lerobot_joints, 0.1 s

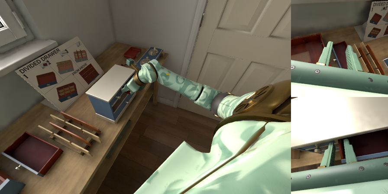R joints 21 44 -18 104 -152 70 -19, 544 -306 187, 63 26 -73, 39 -92 0, 22. L joints 32 45 -22 126 54 -91 -117, 543 271 342, 82 -7 -56, -9 -100 -1, 32. Torso joints 371. Base. Head -42 48. Camera 113 -53 666, 50 -45 -74, -67 -74 0
{"right_j1.pos": 20.9, "right_j2.pos": 44.1, "right_j3.pos": -17.8, "right_j4.pos": 104.1, "right_j5.pos": -151.9, "right_j6.pos": 69.8, "right_j7.pos": -19.2, "right_grip.pos": 20, "left_j1.pos": 32.4, "left_j2.pos": 45.4, "left_j3.pos": -21.9, "left_j4.pos": 126.1, "left_j5.pos": 54.5, "left_j6.pos": -91.5, "left_j7.pos": -116.9, "left_grip.pos": 29, "t1.pos": 371.4, "forward.pos": 0.0, "left.pos": 0.0, "turn_left.pos": 0.0, "pan.pos": -42.1, "tilt.pos": 48.1}

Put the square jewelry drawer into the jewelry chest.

{"right_j1.pos": 21.0, "right_j2.pos": 44.1, "right_j3.pos": -17.8, "right_j4.pos": 103.9, "right_j5.pos": -151.8, "right_j6.pos": 69.8, "right_j7.pos": -19.4, "right_grip.pos": 29, "left_j1.pos": 32.4, "left_j2.pos": 45.4, "left_j3.pos": -21.9, "left_j4.pos": 126.1, "left_j5.pos": 54.5, "left_j6.pos": -91.4, "left_j7.pos": -117.0, "left_grip.pos": 29, "t1.pos": 371.4, "forward.pos": -0.2, "left.pos": 0.1, "turn_left.pos": 0.0, "pan.pos": -42.0, "tilt.pos": 48.1}
